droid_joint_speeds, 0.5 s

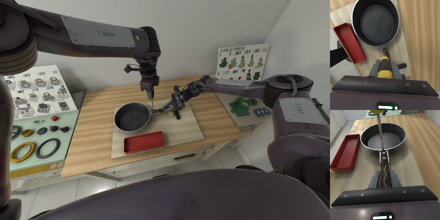R joints 82 45 -110 80 -30 39 -133, 547 -104 70, -2 77 -64, 100 2 0, 29. L joints 124 -5 -130 74 -56 43 58, 545 -23 217, 1 0 -100, 92 -39 1, 29. Torso joints 731. Base. Camera 130 -16 633, 58 -11 -80, -19 -98 0

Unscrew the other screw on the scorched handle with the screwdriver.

[0.00, 0.00, 0.00, 0.00, 0.00, 0.00, 0.00, 1.00, 0.00, 0.01, 0.00, 0.01, 0.02, 0.00, -1.97, 1.00, 0.000, 0.000, 0.000, 0.000]
